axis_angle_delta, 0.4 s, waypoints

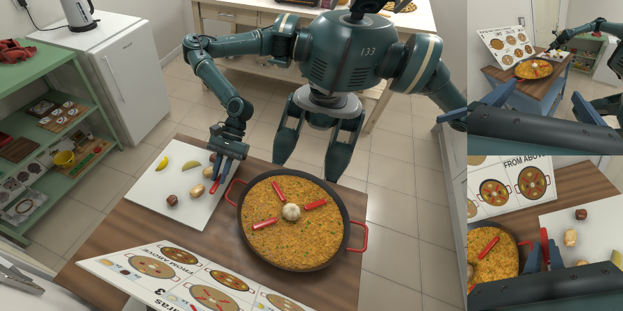R 582 -231 85, 72 -2 -69, -3 -100 0, 15. L 296 321 234, 47 -82 -31, -88 -42 -22, 110. Base. Camera 939 -23 664, -60 -27 -76, -40 92 -1

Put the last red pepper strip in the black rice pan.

right position: 0.4 6.7 3.6; rotation: 0.00 0.00 1.00 11.7; gripper: 1.2
left position: 0.0 0.0 0.1
base: 0.0 0.0 0.0
